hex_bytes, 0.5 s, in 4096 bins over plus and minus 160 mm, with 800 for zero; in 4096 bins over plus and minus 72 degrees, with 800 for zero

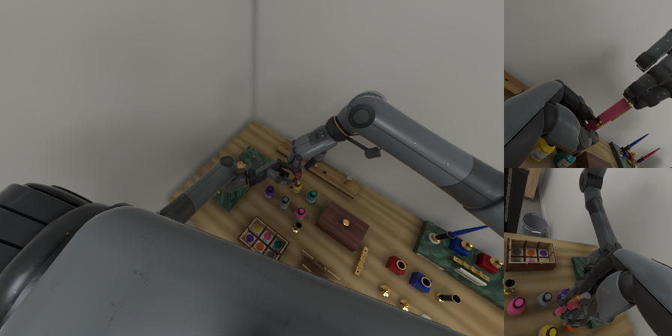R 150 496 290, 1 100 1, -99 1 -14, 8, tips 16 34 124, 25 58 125, 6 58 125, -13 40 66. L 145 587 296, 87 1 -50, -50 1 -87, 8, tips 16 -34 123, 25 -59 125, 6 -59 124, -14 -42 56. Base. Head 20 60. Camera 729, 0 87 50, 100 0 0

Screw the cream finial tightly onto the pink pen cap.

7F88198157F9801DD9FFF8078367E58007CE7F38007E67E67FF8017D3800800800800800800FFF800800800800800800800800800800800800800800800800800
